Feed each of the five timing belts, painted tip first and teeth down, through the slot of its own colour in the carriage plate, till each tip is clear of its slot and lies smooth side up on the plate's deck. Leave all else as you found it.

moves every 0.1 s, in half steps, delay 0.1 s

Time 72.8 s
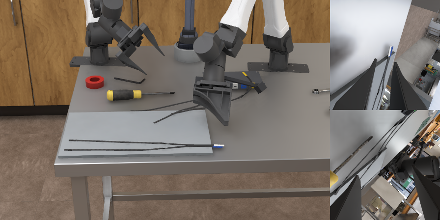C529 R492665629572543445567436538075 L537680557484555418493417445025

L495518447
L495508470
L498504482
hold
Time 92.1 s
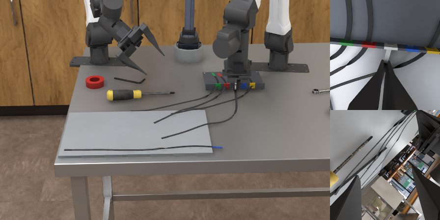C529 R492665629572543445567436538075 L550685618500600497600500492006

L495500484498516501500
L491500482497532502500
L491498482497540502500
L490498488497540502500
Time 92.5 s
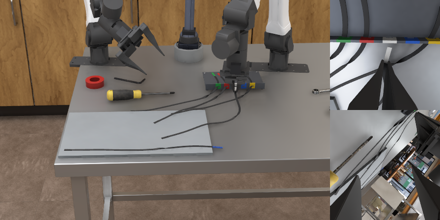C529 R492665629572543445567436538075 L549685615499600495597500476006

L492498495497528502500
L496500505
L496500509
L496498509
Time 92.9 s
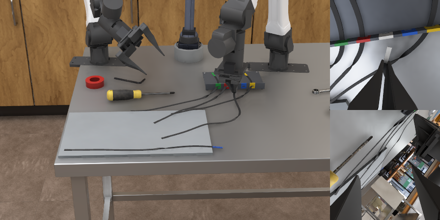C529 R492665628571543445567436537075 L548685615498600494594500465006

L496498509501500502500
L498498508
L500500507
hold
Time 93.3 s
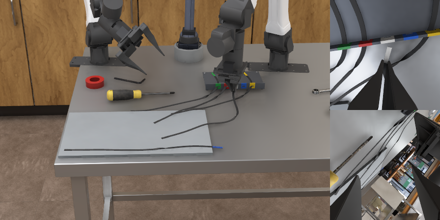C529 R492665629572543445567436538075 L548685617497600494593500464006

hold
L498498504
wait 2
L499500506
L498500508
L498500508
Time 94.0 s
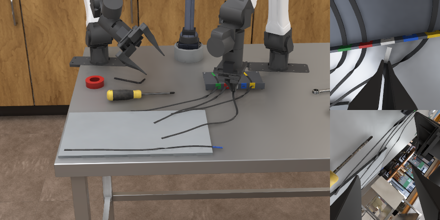C529 R492665629572543445567436538075 L548685617498600495593500464006

L498500508
L498500508501498502500
L498500508501494502500
L499500506500490500500
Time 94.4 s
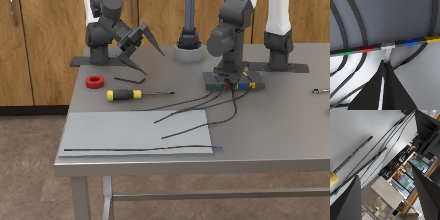C529 R492665629572543445567436538075 L548685618497600495594501465006

L501498506501480502500
L506498506501470502500
L507498507501464502500
L508500509501464502500
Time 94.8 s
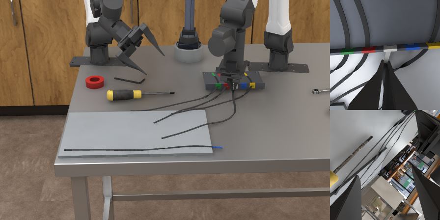C529 R492665629572543445567436538075 L549685619498600495598501479006

L505500508501474502500
hold
L499498503
L498498501501498502500
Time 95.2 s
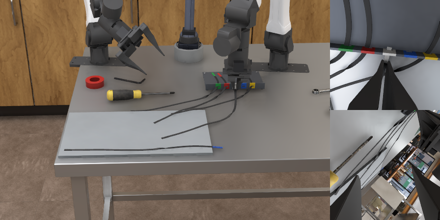C529 R492665629572543445567436538075 L550685620499600495600501493006

L499498503
L501498509501490502500
L501496516499484503500
L500496523499482503500
L502498525501488502500
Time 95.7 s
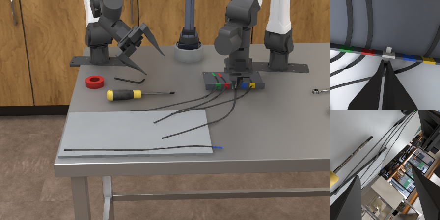C529 R492665628571543445567436538075 L550685622498600494600502500006

hold
L499500513503498501510
L501498509503500501507
hold
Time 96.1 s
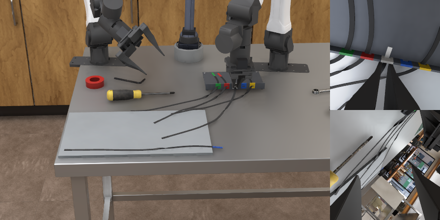C529 R492665629572543445567436538075 L550685623498600494600502502013

L500500507500500500500
L500498507
L502490503
L503482501
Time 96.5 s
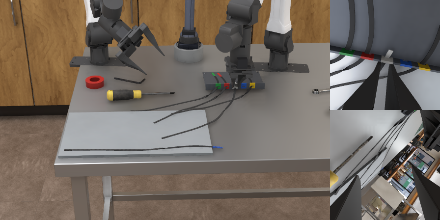C529 R492665629572543445567436538075 L550684623498600494600502503013

L501476506497500499500
L503474512492500498510
L503482524484502501500
L503494536479502501500
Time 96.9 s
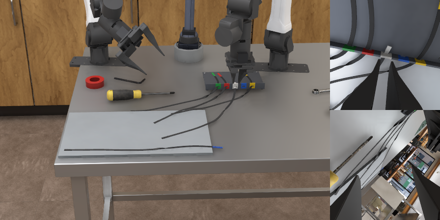C529 R492665629572543445567436538075 L550681624499599490600501502023

L505508535485502498500
L504514518
L503512505
hold
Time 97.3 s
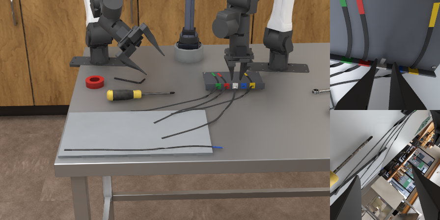C529 R492665629572543445567436538075 L551682629499598482600501501023

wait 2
L498506501
L498510501
L497514502
L498516501
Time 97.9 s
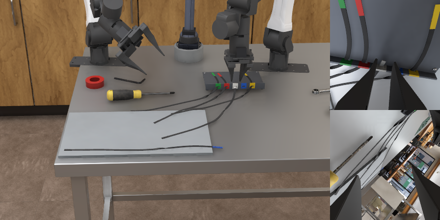C529 R492665629572543445567436538075 L551683629499598481600501501023

L498516501
L500512500
hold
L500506500500500500484
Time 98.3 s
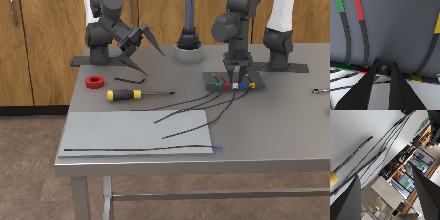C529 R492665629572543445567436538075 L550685629499598481600501501023

hold
hold
L500506500
hold
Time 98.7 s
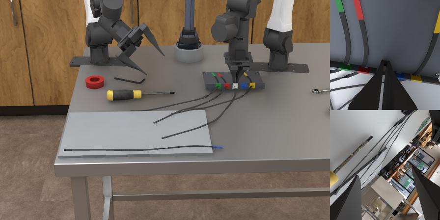C529 R492665629572543445567436538075 L550685629499598481600502501006

hold
L500502504
L503498508
L502494515
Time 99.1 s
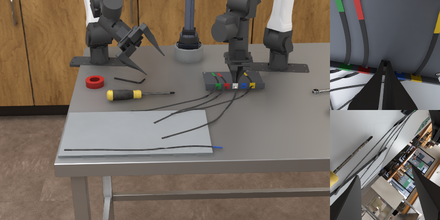C529 R492665629572543445567436538075 L550684630499598481600502501006

L502494525500496500500
L497494540500488500500
L491496553500476500500
L486498563502468499500
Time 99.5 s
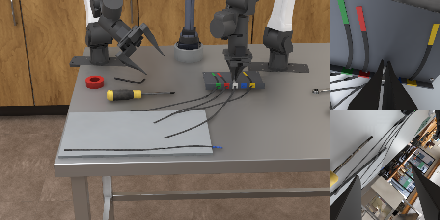C529 R492665629572543445567436538075 L549683636499598481600502508006

L486498568502462499500
L490500563502470499500
L492504552500480500500
L496506535500490500500
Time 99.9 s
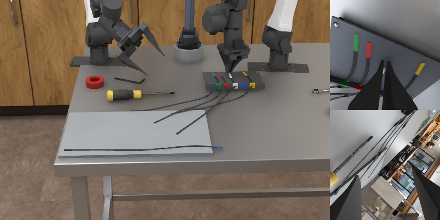C529 R492665628571543445567436537075 L546683647503598482596502527006

L498504523
L501502513
hold
hold
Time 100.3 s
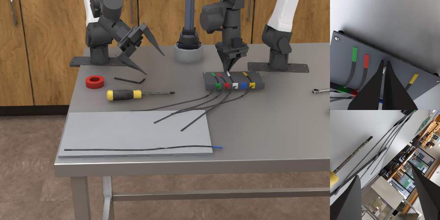C529 R492665629572543445567436538075 L545684650502598482596503529006

hold
hold
hold
L504502500501500497509
hold
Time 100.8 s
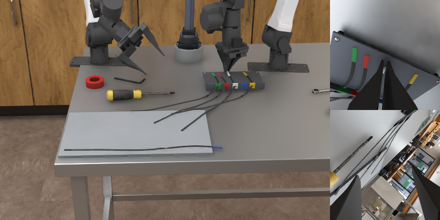C529 R492665629572543445567436538075 L545684650503598482596503529008

hold
hold
L503500501
L502494499500500500500
L500488493498500501500
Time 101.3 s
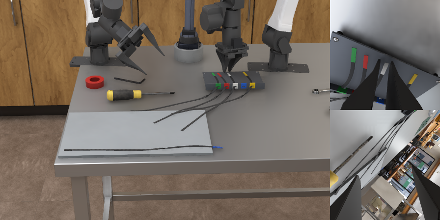C529 R492665629572543445567436538075 L546684650503598483596502529015

L496476479497504499500
L495464458496508498510
L493462433491520489500
L495468413486534481500
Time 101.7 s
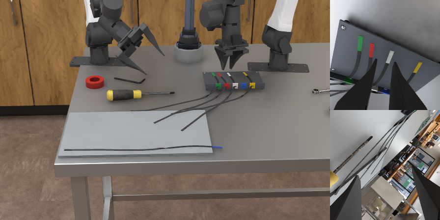C529 R492665629572543445567436538075 L545678643504598480597501523025

L494476400480548472500
L493482395478554469500
L492488397478558469500
L490494393477558467500
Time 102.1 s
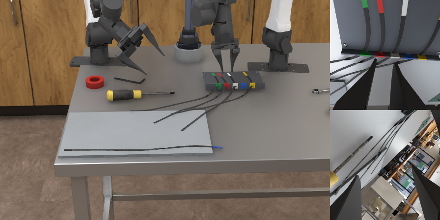C529 R492665628571543445567436537075 L544675625513593464598483491025

L489496389475560468500
L489498391475558468500
L490500393477560467500
L492502397479558466500
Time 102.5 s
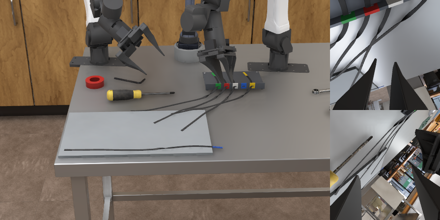C529 R492665628571543445567436537075 L542675605513583446582460459025

L492502397477560467500
L491502392475560468500
L490506398477560467500
L490510398476560465500
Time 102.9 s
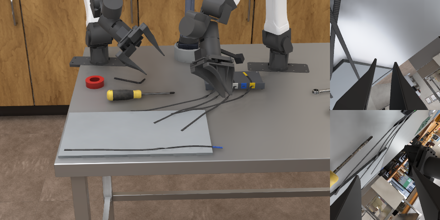C529 R492665629572543445567436538075 L540675585505571430552438441025

L487512400478560464500
L487514400477560467500
L484516399477560467500
L485520401477558467500
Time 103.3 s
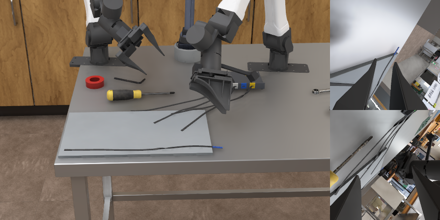C529 R492665629572543445567436538075 L537676567490560421513422439025

L483522405481550470500
L483522409483538477500
L486520426490522488500
L490514447495510496500
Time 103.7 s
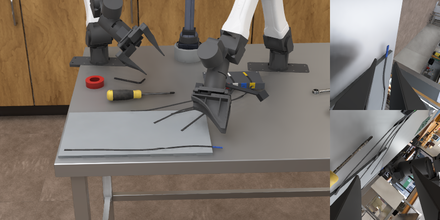C529 R492665629572543445567436538075 L534680550477554419485416449025

L494510468499504498500
L498506482
L499504491
hold
